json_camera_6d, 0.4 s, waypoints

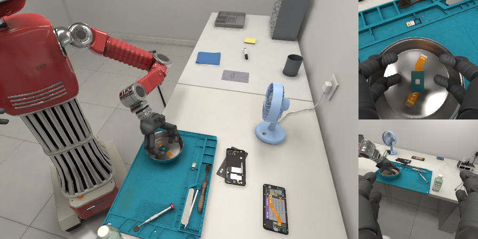R -503 34 552, 98 18 9, -3 58 -82, 126, tips 18 -74 147, 18 74 147, -18 74 147, -18 -74 147. L -45 108 838, 51 82 25, -62 56 -55, 61, tips 18 38 139, 18 -38 139, -18 -35 137, -18 34 136. Camera 701, -3 -72 -69
{"right": {"position": [-0.503, 0.034, 0.552], "rotation": [0.195, -0.797, -0.572, -0.032, 0.578, -0.816], "gripper": 0.126, "thumb": [0.018, -0.074, 0.147], "index": [0.018, 0.074, 0.147], "middle": [-0.018, 0.074, 0.147], "ring": [-0.018, -0.074, 0.147]}, "left": {"position": [-0.045, 0.108, 0.838], "rotation": [0.593, -0.125, -0.795, -0.622, 0.556, -0.551], "gripper": 0.061, "thumb": [0.018, 0.038, 0.139], "index": [0.018, -0.038, 0.139], "middle": [-0.018, -0.035, 0.137], "ring": [-0.018, 0.034, 0.136]}}

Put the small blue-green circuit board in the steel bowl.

{"right": {"position": [-0.503, 0.033, 0.553], "rotation": [0.195, -0.797, -0.572, -0.032, 0.577, -0.816], "gripper": 0.126, "thumb": [0.018, -0.074, 0.147], "index": [0.018, 0.074, 0.147], "middle": [-0.018, 0.074, 0.147], "ring": [-0.018, -0.074, 0.147]}, "left": {"position": [-0.048, 0.049, 0.802], "rotation": [0.594, -0.125, -0.795, -0.621, 0.556, -0.552], "gripper": 0.091, "thumb": [0.018, 0.054, 0.147], "index": [0.018, -0.056, 0.147], "middle": [-0.018, -0.056, 0.147], "ring": [-0.018, 0.056, 0.147]}}
